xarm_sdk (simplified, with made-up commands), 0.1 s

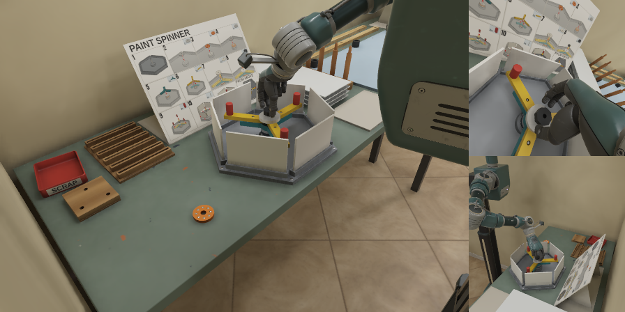R 445 -301 104, 0 2 -100, 74 -67 -1, 42, tips 15 19 124, 24 75 125, 6 75 125, -10 40 66, -21 39 59. Base. Camera 58 377 529, 48 -64 -60, -82 -57 -5
arm.set_servo_cartesian([444.7, -301.4, 104.1, -179.4, -1.0, 47.9])
arm.set_gripper_position(369)
arm.move_thumb(14.8, 18.6, 124.4)
arm.move_index(23.7, 75.4, 125.3)
arm.move_middle(6.5, 75.2, 125.2)
arm.move_ring(-9.7, 40.4, 65.9)
arm.move_little(-21.5, 39.3, 59.4)
base.move(0.0, 0.0, 0.0)

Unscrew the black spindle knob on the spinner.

arm.set_servo_cartesian([445.1, -301.3, 103.4, -179.4, -0.3, 20.4])
arm.move_thumb(14.3, 18.0, 124.5)
arm.move_index(23.3, 76.1, 125.1)
arm.move_middle(6.5, 75.1, 125.3)
arm.move_ring(-9.7, 40.4, 65.2)
arm.move_little(-21.3, 39.3, 59.5)
